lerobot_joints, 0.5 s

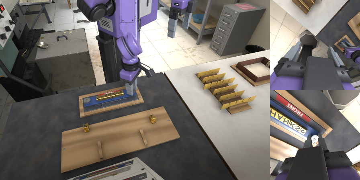R joints 151 -12 -19 131 51 -36 123, 375 -323 37, 0 1 -100, -30 95 0, 24. L joints 130 3 73 85 102 98 -137, 416 -82 231, 0 0 -100, 0 -100 0, 94. Torso joints 691. Base. Camera 720 -665 526, -48 51 -71, 73 68 -1
{"right_j1.pos": 150.7, "right_j2.pos": -12.1, "right_j3.pos": -19.3, "right_j4.pos": 130.6, "right_j5.pos": 50.7, "right_j6.pos": -35.9, "right_j7.pos": 122.9, "right_grip.pos": 26, "left_j1.pos": 130.2, "left_j2.pos": 2.6, "left_j3.pos": 72.9, "left_j4.pos": 85.2, "left_j5.pos": 101.6, "left_j6.pos": 98.3, "left_j7.pos": -136.7, "left_grip.pos": 100, "t1.pos": 691.0, "forward.pos": 0.0, "left.pos": 0.0, "turn_left.pos": 0.0}

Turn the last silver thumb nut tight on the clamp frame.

{"right_j1.pos": 151.7, "right_j2.pos": -9.1, "right_j3.pos": -18.3, "right_j4.pos": 130.7, "right_j5.pos": 44.6, "right_j6.pos": -33.9, "right_j7.pos": 109.5, "right_grip.pos": 39, "left_j1.pos": 130.2, "left_j2.pos": 2.6, "left_j3.pos": 72.9, "left_j4.pos": 85.2, "left_j5.pos": 101.6, "left_j6.pos": 98.3, "left_j7.pos": -136.7, "left_grip.pos": 100, "t1.pos": 691.0, "forward.pos": 0.1, "left.pos": 0.1, "turn_left.pos": 0.0}
